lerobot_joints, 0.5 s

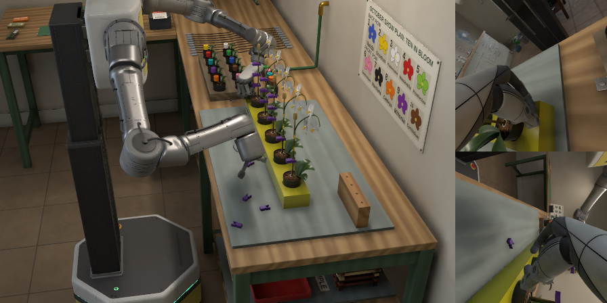R joints -2 68 -14 117 117 -54 -126, 465 -319 98, 59 41 -69, -52 85 6, 13, tips 16 30 122, 18 72 124, 7 47 80, -11 43 71. L joints 51 48 -62 100 105 -78 -101, 527 148 64, 11 -17 -98, 87 50 1, 0, tips 19 -46 120, 20 -55 121, 7 -49 67, -11 -47 60. Torso joints 813. Base. Camera 133 -1901 1163, 12 83 -54, 99 -16 -2
{"right_j1.pos": -1.8, "right_j2.pos": 67.8, "right_j3.pos": -13.8, "right_j4.pos": 117.0, "right_j5.pos": 116.6, "right_j6.pos": -54.4, "right_j7.pos": -126.4, "right_grip.pos": 13, "right_thumb_x.pos": 16.3, "right_thumb_y.pos": 29.8, "right_thumb_z.pos": 122.0, "right_index_x.pos": 17.6, "right_index_y.pos": 71.8, "right_index_z.pos": 123.9, "right_middle_x.pos": 6.8, "right_middle_y.pos": 47.0, "right_middle_z.pos": 79.8, "right_ring_x.pos": -10.6, "right_ring_y.pos": 43.5, "right_ring_z.pos": 70.9, "left_j1.pos": 51.5, "left_j2.pos": 47.7, "left_j3.pos": -61.8, "left_j4.pos": 99.5, "left_j5.pos": 105.3, "left_j6.pos": -78.1, "left_j7.pos": -101.3, "left_grip.pos": 0, "left_thumb_x.pos": 19.1, "left_thumb_y.pos": -45.9, "left_thumb_z.pos": 120.4, "left_index_x.pos": 20.3, "left_index_y.pos": -54.8, "left_index_z.pos": 121.1, "left_middle_x.pos": 7.3, "left_middle_y.pos": -48.8, "left_middle_z.pos": 67.5, "left_ring_x.pos": -10.8, "left_ring_y.pos": -47.1, "left_ring_z.pos": 60.0, "t1.pos": 812.6, "forward.pos": 0.0, "left.pos": 0.0, "turn_left.pos": 0.0}

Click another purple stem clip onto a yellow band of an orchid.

{"right_j1.pos": 4.3, "right_j2.pos": 60.8, "right_j3.pos": -26.5, "right_j4.pos": 118.3, "right_j5.pos": 103.2, "right_j6.pos": -53.8, "right_j7.pos": -124.5, "right_grip.pos": 13, "right_thumb_x.pos": 16.1, "right_thumb_y.pos": 29.8, "right_thumb_z.pos": 122.0, "right_index_x.pos": 17.4, "right_index_y.pos": 72.2, "right_index_z.pos": 123.7, "right_middle_x.pos": 6.8, "right_middle_y.pos": 47.3, "right_middle_z.pos": 79.8, "right_ring_x.pos": -10.7, "right_ring_y.pos": 44.1, "right_ring_z.pos": 70.5, "left_j1.pos": 50.9, "left_j2.pos": 47.2, "left_j3.pos": -62.2, "left_j4.pos": 98.6, "left_j5.pos": 104.9, "left_j6.pos": -77.7, "left_j7.pos": -102.1, "left_grip.pos": 0, "left_thumb_x.pos": 22.0, "left_thumb_y.pos": -72.8, "left_thumb_z.pos": 107.4, "left_index_x.pos": 25.1, "left_index_y.pos": -32.0, "left_index_z.pos": 106.0, "left_middle_x.pos": 7.3, "left_middle_y.pos": -48.0, "left_middle_z.pos": 68.1, "left_ring_x.pos": -10.8, "left_ring_y.pos": -47.2, "left_ring_z.pos": 60.0, "t1.pos": 812.4, "forward.pos": 0.0, "left.pos": 0.0, "turn_left.pos": 0.0}
